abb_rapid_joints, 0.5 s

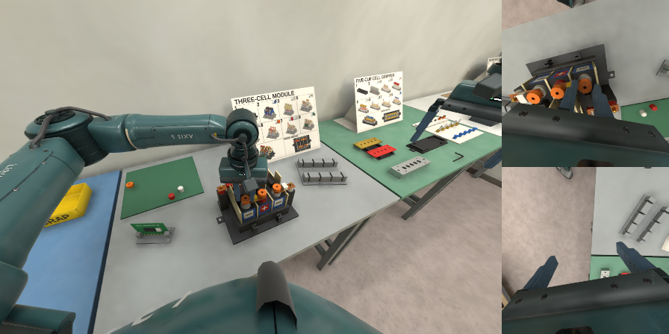R joints 121 63 -101 89 -77 107 -108, 451 -387 297, -1 -1 -100, 71 70 -1, 110. L joints 90 26 -90 106 -89 90 -96, 407 54 134, -1 -1 -100, -6 100 -1, 28. Torso joints 416. Base. Camera 113 9 501, 75 8 -66, 10 -99 0
T_ROB_R: MoveAbsJ [120.6,63.2,-101.4,89.3,-76.5,106.7,-107.8], vmax, fine, tool0;
T_ROB_R: g_MoveTo 110.0;
T_ROB_L: MoveAbsJ [90.3,26.2,-90.1,106.3,-89.3,89.6,-96.4], vmax, fine, tool0;
T_ROB_L: g_MoveTo 27.8;
Set_torso [415.6];
Set_base [0.0,0.0,0.0];

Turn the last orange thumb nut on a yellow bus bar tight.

T_ROB_R: MoveAbsJ [120.4,63.3,-101.5,89.5,-76.6,106.4,-107.8], vmax, fine, tool0;
T_ROB_L: MoveAbsJ [90.3,26.0,-90.6,106.2,-89.5,89.1,-107.2], vmax, fine, tool0;
T_ROB_L: g_MoveTo 0.3;
Set_torso [417.5];
Set_base [-0.2,0.0,0.0];
